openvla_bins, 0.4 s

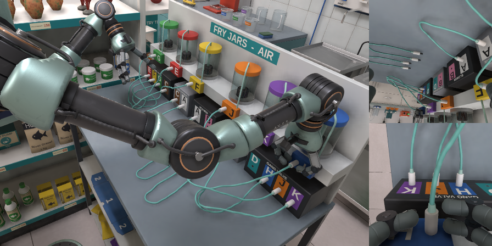R 292 118 740, -1 78 63, -61 -50 61, 24, tips 0 -21 130, 12 20 131, -12 20 131. L -163 -184 990, 49 85 16, 56 -45 69, 126, tips 0 75 146, 12 -74 146, -12 -74 147. Base. Camera 1516, 7 -80 -59

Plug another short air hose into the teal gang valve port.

112 104 130 131 129 122 48 128 128 128 128 128 128 128 128 128 128 128 128 128 128 128 255 128 128 128 128 128 128 128 128 128 128 128 128
